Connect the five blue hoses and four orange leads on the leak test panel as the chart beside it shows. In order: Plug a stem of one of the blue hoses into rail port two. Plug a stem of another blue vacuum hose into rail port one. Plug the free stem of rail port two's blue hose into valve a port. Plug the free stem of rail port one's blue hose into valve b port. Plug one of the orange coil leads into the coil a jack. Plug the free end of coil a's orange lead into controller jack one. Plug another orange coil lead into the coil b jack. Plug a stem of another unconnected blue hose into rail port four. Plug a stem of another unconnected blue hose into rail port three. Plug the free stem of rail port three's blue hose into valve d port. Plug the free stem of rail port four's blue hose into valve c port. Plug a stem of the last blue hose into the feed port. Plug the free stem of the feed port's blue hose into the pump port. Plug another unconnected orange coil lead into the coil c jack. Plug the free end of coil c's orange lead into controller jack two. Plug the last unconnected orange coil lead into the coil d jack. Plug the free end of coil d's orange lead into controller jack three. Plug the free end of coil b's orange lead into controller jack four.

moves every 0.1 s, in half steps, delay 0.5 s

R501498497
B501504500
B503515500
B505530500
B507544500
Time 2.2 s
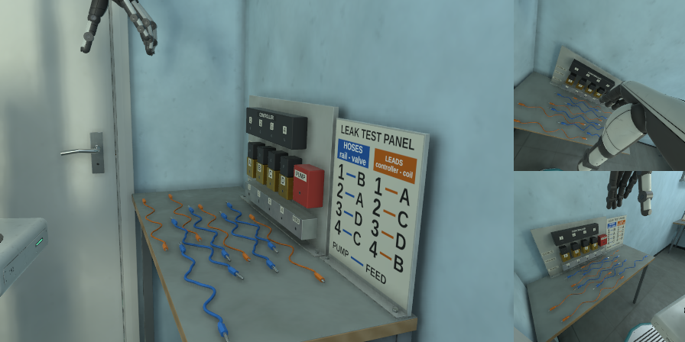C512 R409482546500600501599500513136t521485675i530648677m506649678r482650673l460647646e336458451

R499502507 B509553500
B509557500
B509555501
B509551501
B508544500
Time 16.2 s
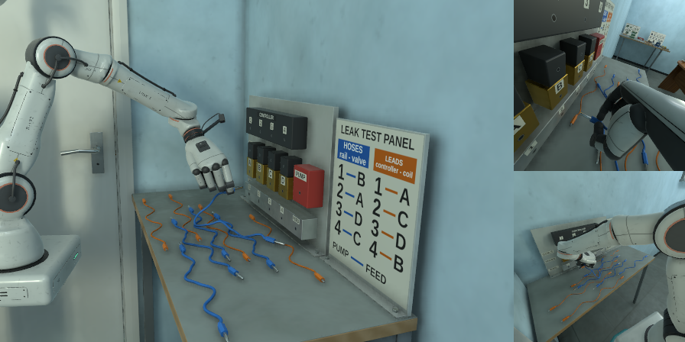C512 R479587576532594512536500407000t525552653i527578656m509564589r486561580l469560572e370490534

R550534515499496503500
R536540511
R520536507
R508526502
R502512499
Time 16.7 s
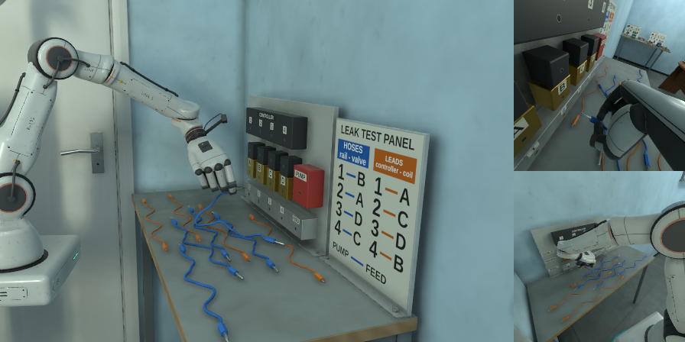C512 R484590577531594512537500407000t525552653i527578656m509564589r486561580l469560572e374493537

R498502497500500500500
R498498497
hold
hold
R502498499502498499500
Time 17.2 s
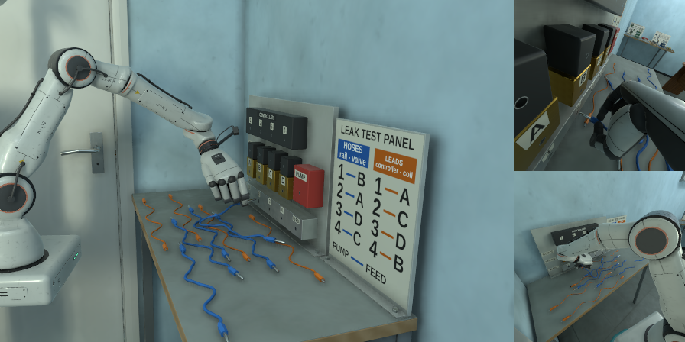C512 R490598579530595512538500408000t526552653i527578656m509564589r486561580l469560572e380496541

R505498501502496499500
R507498501
R507496501
R507498501
R507498501
R507496501
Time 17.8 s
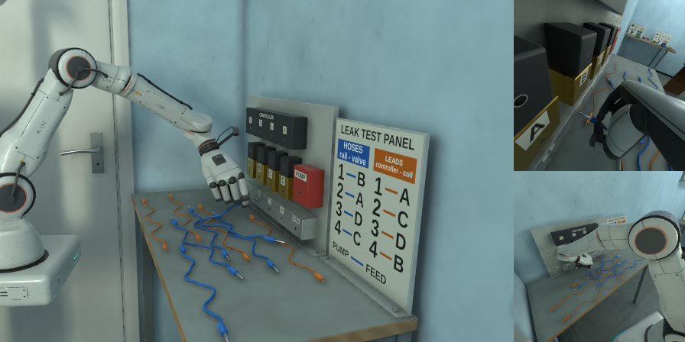C512 R490598580530595513539500408000t526552653i527578656m509564589r486561580l469560572e380497541

R505494501
hold
hold
hold
hold
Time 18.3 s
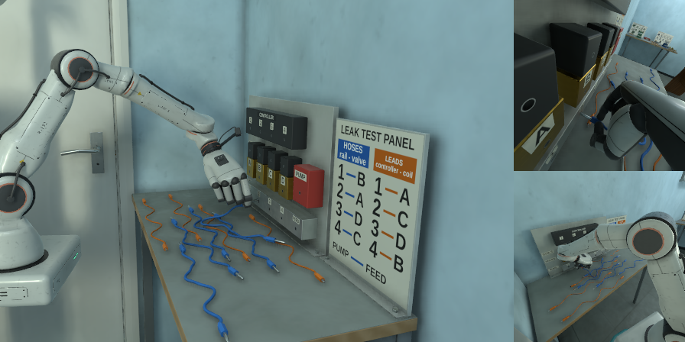C512 R492599580530595513539500408000t525552653i527578656m509564589r486561580l469560572e381497542

Rt504523487i505475482
hold
hold
R497494499499500498500
R491494496
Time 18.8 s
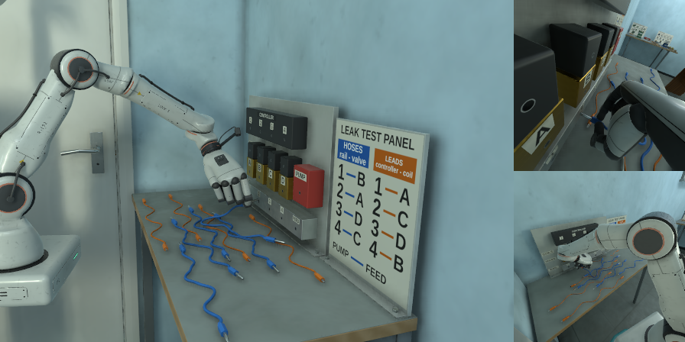C512 R492599580530595513539500408000t525553653i527578656m509564589r486561580l469560572e381497542

R491496496
Rt503520490i505478485m500500499r499501499l500500499
Rt502516493i504482488
R498498497
Rl501500500
hold
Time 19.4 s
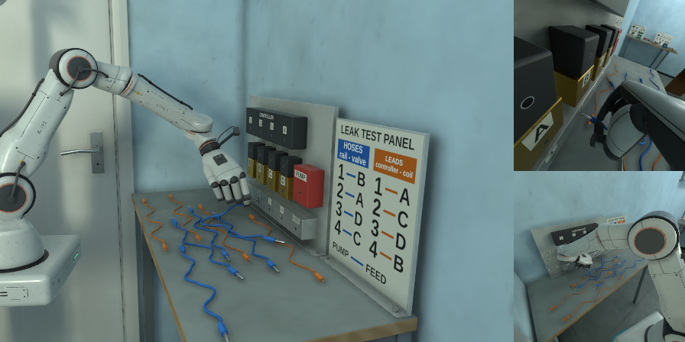C512 R491598580531594513539500408000t525552653i526578656m509564589r486561580l469560572e380497541

hold
R498500497
R500502496501500502500
R502502496
R506500499
R507498501
R507496501
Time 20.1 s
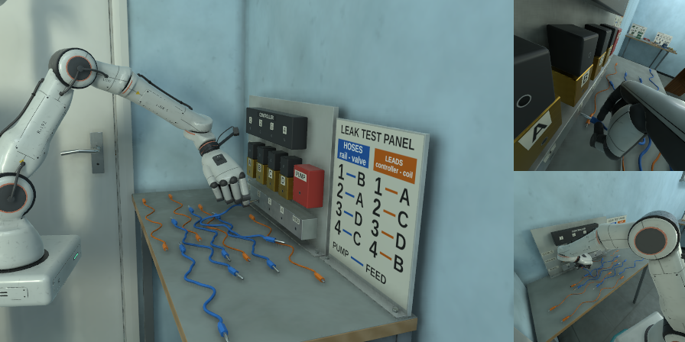C512 R491598580531594513539500408000t525552654i526578656m509564588r485561579l469560572e380497541

R504496500
R500498500
hold
hold
Rt502517491i504481487m500500501
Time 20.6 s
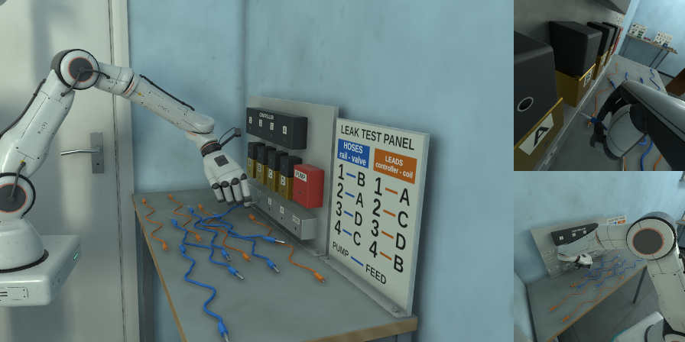C512 R492599580530595513539500408000t525552654i526578656m509564588r485561579l469560572e382498542

R500494500499502498500
R501490502501504497500
R502488503501506497500t502519490i504480486
R504490502502504496500t502522488i504478484
R506494503t503524487i505476483
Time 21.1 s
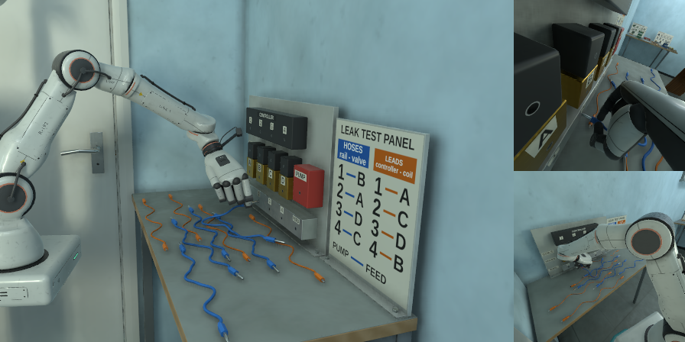C512 R493599580530595513539500408000t525552654i526578656m509564588r485561579l469560572e382498542

R508494502501500495500
R511494503501500495500
R511494503503500494500
R513494502504498491500
R513492502
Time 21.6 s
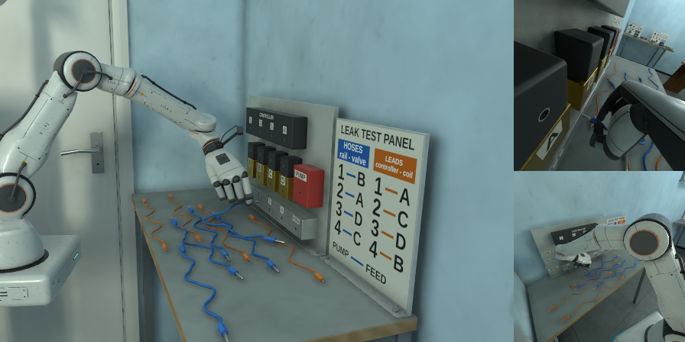C512 R493598581532594512536500407000t525552654i526578656m509564589r485561579l469560572e383498543

R511492503501500495500
R512492505503500494500
R512492505503500494500
R514492504503498494500
R513492506502498492500
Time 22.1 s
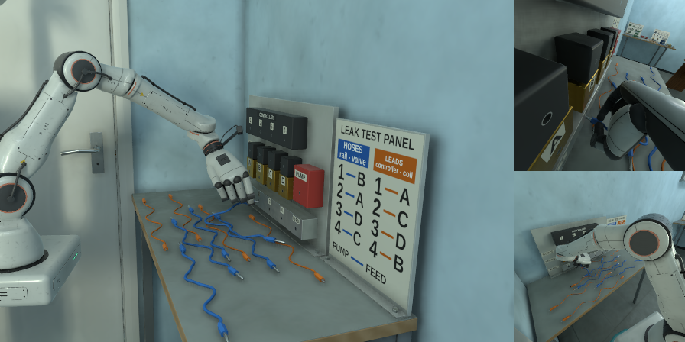C512 R496597582536592514536500407000t524552654i526578656m509564589r485562579l469560572e382498543

R512492505504500491500
R512492505
R512492505501498495500
hold
hold
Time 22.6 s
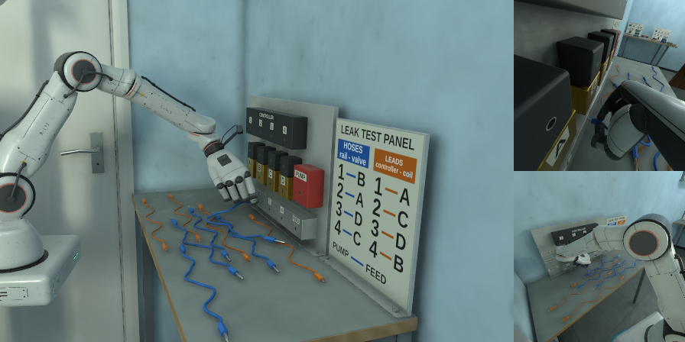C512 R498597582540590515536500407000t523552654i526578656m509564589r485562579l469560572e383499543

R500492500t507524486
R496492498
hold
hold
R495492499
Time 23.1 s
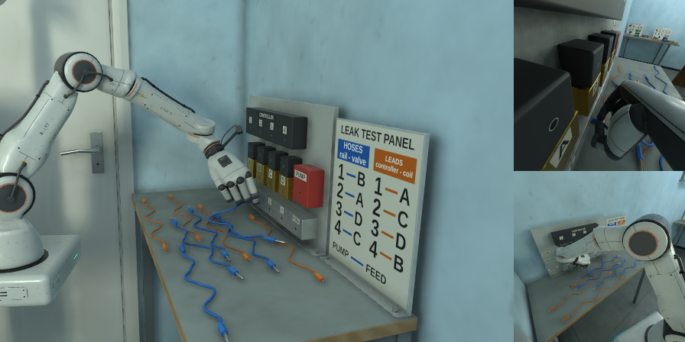C512 R499597583543589516536500407000t523552654i526578657m509564589r485562579l469560572e383499543

hold
hold
hold
R497494499
R499496498t504519490i504481487
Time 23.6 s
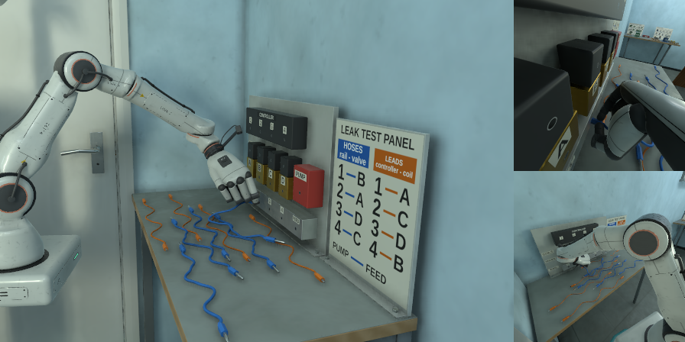C512 R499597583543589516536499407000t523552654i526578657m509564589r485562579l469560572e382498543

Rt501507497i501493496
Rt500499500i500501500l500500501
Rt500498500l500500501
Rt500497500i500502500l501500500
Rt500497500i500502500l501500500
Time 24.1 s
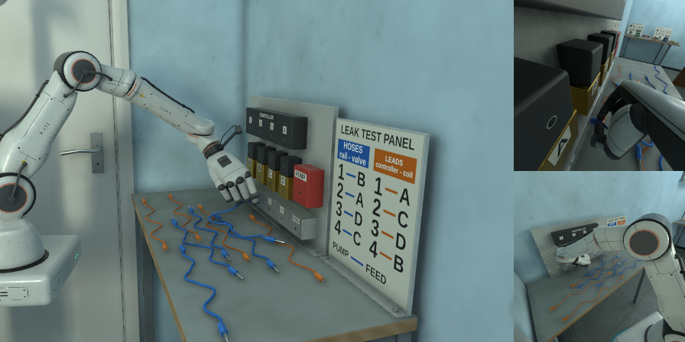C512 R499597583543589516536500407000t524552654i526578657m509564589r485562579l469560572e382498543

Rt500495500i499507499m500499503r500499502l501499501
Rt501493500i499510499m500499508r500500505l501497506
Rm500497510r500499506l501498505
Rt500497500m500499510r501497509l501498508
Rm500500508l500500505
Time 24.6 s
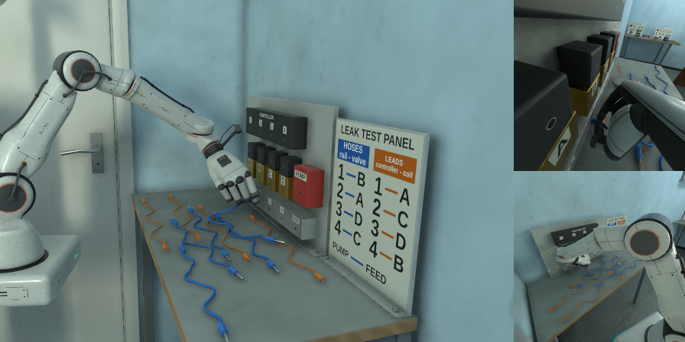C512 R499596583544588517536500407001t524550654i526580657m509564589r485562579l468560572e382498543

Rr500499503
Rm500500503r500500503l501500502
hold
Ri500499500
Rr500499502l500499501
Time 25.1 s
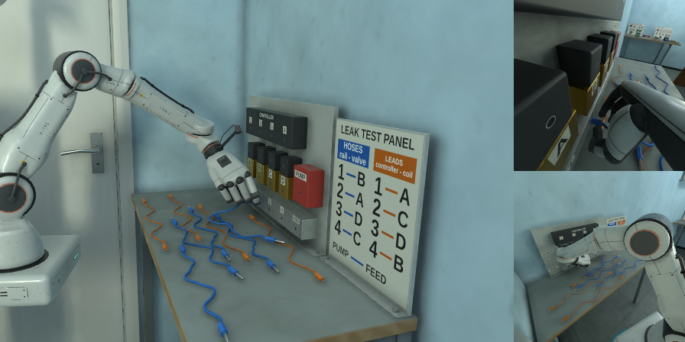C512 R499597583544588517536500407012t524543654i525590656m509561601r486559588l469556580e382498543

Rl500499501
R496494498l501499501
R487480494l501500501
R471464486503500501500
R451452479
R437450474500496500500
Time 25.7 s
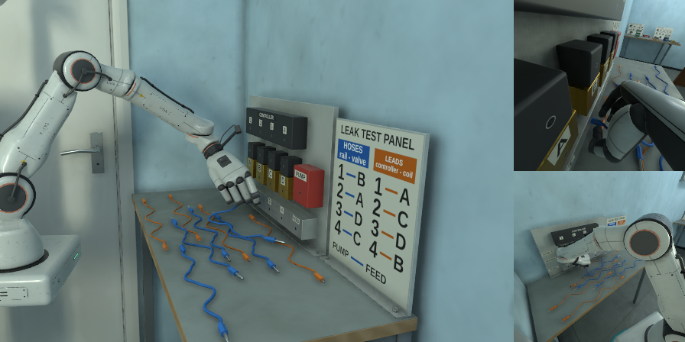C512 R499597583544588517536500407012t524543654i525590656m509561605r486557593l469556584e382498543

R432460470498480501500t501504499i500496499m500500499r500500499l500500499
R432476465498462504500t501502500i500499500m500500501r499500500l500500501
R436488465498452504500t501505498i501495498m500500499r500500498l500500499
R446492471498452504500t500499501i500501501m500501501r500500501l500500501
R451496475498452504500
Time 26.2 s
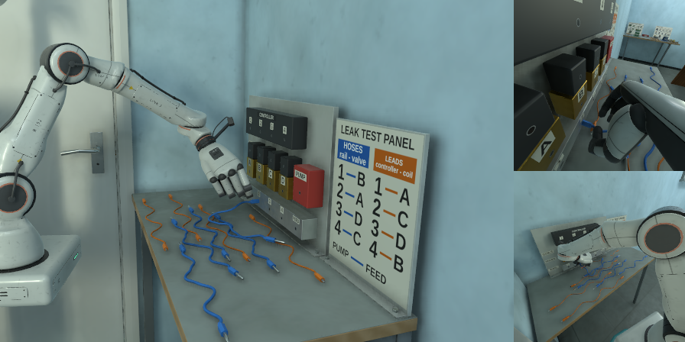C512 R489587579544588518538500407012t524543654i525590656m509561605r486557594l470556584e372492536

R456498475498450504500i499502501r500500501
R456500475498448504500
R459500477498452504500l501500500
R466500480499460503500
R473500485499466503500
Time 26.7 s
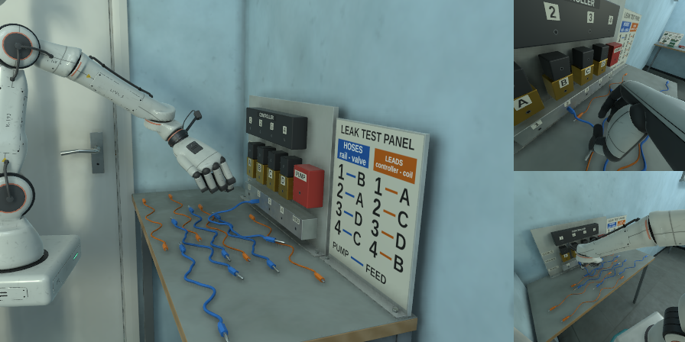C512 R473584573531590532572499431009t525545654i525588657m509562605r486557594l469556585e351485517

R477500488498470501500
R482500489498474501500
R482502489498476501500
R483502491498478501500
R483502491498478501500
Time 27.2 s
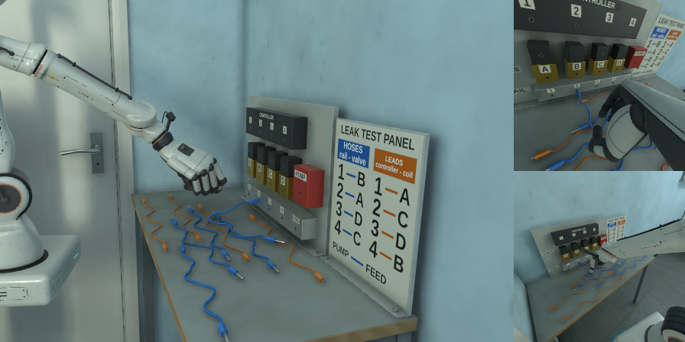C512 R462585568514591539594500467010t525544655i525589657m509562605r486557594l470556585e336485508

R484500493498478501500
R483502491498474501500
R483502491500472500500
R484502493500472500500
R483504494498468501500
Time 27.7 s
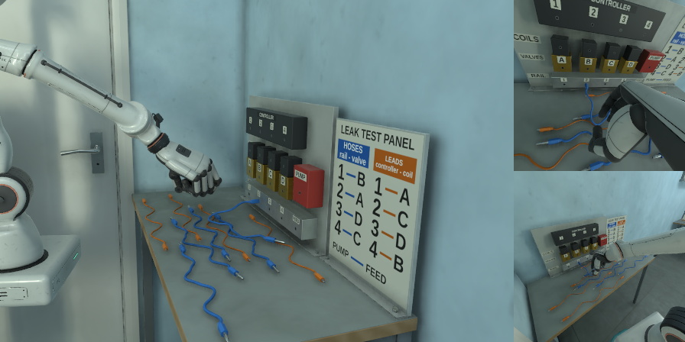C512 R457586565505592539599500488010t525544655i525589657m509562605r486557594l470556585e332485508

R483506494498464501500
R487508494497460499500
R492510493497454499500
R507516501499452498500
R526524508499454498500
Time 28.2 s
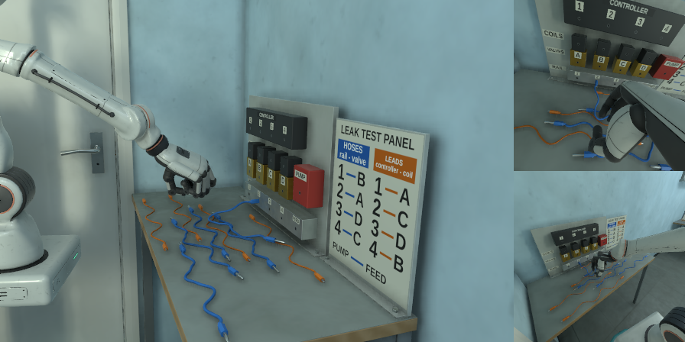C512 R452587563495593537599500515010t525544655i525589657m509562605r486557594l470556585e332485510

R547530517498464501500
R569532525498478501500
R574528529500490500500
R568522526
R552516519
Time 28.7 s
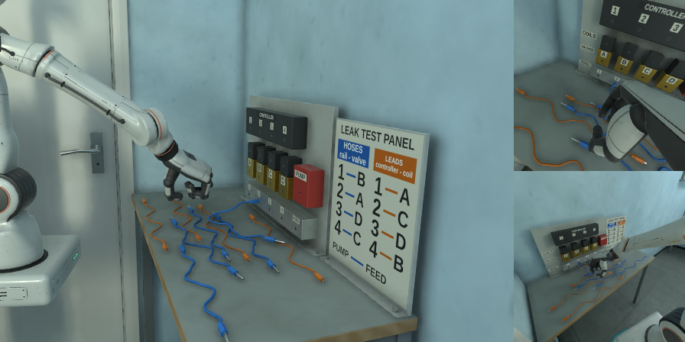C512 R452590563482594530585499553010t525544655i525589657m509562605r486557594l470556585e347484513

R536510514
R518504508
hold
R499498498
hold
